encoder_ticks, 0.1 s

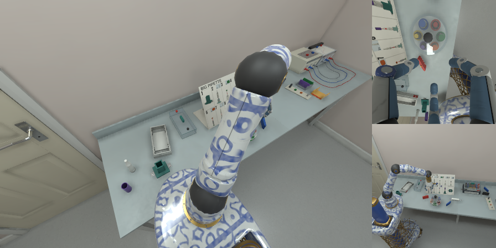R joints 57 26 -12 92 6 62 139, 254 -444 1060, 0 -1 -100, -87 50 0, 70, tips 0 -43 146, 37 21 146, -37 21 146. Torso joints 579. Base. Camera 5 112 1598, 53 -32 -78, -52 -86 0
2701,2344,1912,3092,2111,2756,3630,70,0,-43,146,37,21,146,-37,21,146,579,0,0,2048

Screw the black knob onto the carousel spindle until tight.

done
